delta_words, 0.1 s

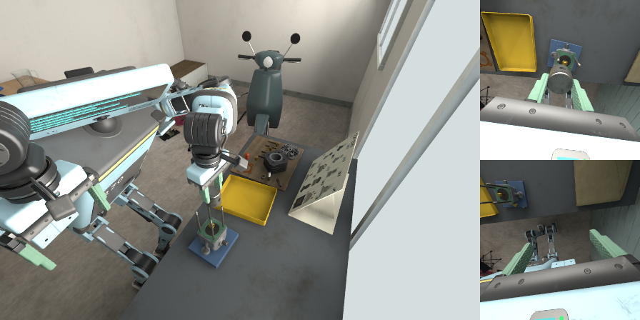R -291 359 204, 0 100 0, -33 0 -95, 110. L -74 470 386, 0 100 1, -54 1 -84, 44. Base. Camera 1484, 0 67 74, 100 0 0

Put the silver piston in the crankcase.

R right 0 L left 3 down 6 near 17 ccw 1 close 10 B500500500
